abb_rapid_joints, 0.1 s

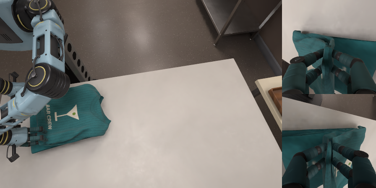R joints 76 18 -98 116 79 -59 -15, 273 101 132, -17 42 -89, -34 83 45, 6, tips 19 -9 128, 19 13 129, -19 11 129, -19 -11 128. L joints 89 24 -107 84 -93 99 -7, 465 181 132, -18 42 -89, 34 -82 -45, 4, tips 18 7 128, 19 -13 129, -19 -13 129, -19 7 127. Torso joints 747. Base. Camera 547 628 852, -41 -4 -91, -8 100 -1
T_ROB_R: MoveAbsJ [75.8,17.8,-98.1,115.5,79.0,-58.9,-15.0], vmax, fine, tool0;
T_ROB_R: g_MoveTo 5.7;
T_ROB_R: Set_thumb [18.8,-8.7,128.2];
T_ROB_R: Set_index [18.6,13.2,128.9];
T_ROB_R: Set_middle [-18.6,11.3,129.2];
T_ROB_R: Set_ring [-18.6,-11.4,128.1];
T_ROB_L: MoveAbsJ [88.8,24.3,-107.3,84.0,-92.8,99.0,-7.3], vmax, fine, tool0;
T_ROB_L: g_MoveTo 3.5;
T_ROB_L: Set_thumb [18.1,7.1,128.3];
T_ROB_L: Set_index [18.6,-12.6,129.1];
T_ROB_L: Set_middle [-18.6,-12.9,128.5];
T_ROB_L: Set_ring [-18.6,7.1,126.7];
Set_torso [747.1];
Set_base [0.0,0.0,0.0];

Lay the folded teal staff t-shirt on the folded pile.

T_ROB_R: MoveAbsJ [73.0,23.4,-99.2,116.3,78.7,-54.8,-20.5], vmax, fine, tool0;
T_ROB_R: g_MoveTo 0.0;
T_ROB_R: Set_thumb [18.6,12.5,116.3];
T_ROB_R: Set_index [18.6,-19.3,107.5];
T_ROB_R: Set_middle [-18.6,-21.9,106.6];
T_ROB_R: Set_ring [-18.6,19.5,108.1];
T_ROB_L: MoveAbsJ [86.4,17.7,-108.2,76.1,-93.3,99.6,-8.1], vmax, fine, tool0;
T_ROB_L: g_MoveTo 0.0;
T_ROB_L: Set_thumb [18.4,-13.8,116.0];
T_ROB_L: Set_index [18.6,21.7,106.8];
T_ROB_L: Set_middle [-18.6,18.0,108.7];
T_ROB_L: Set_ring [-18.6,-19.5,108.8];
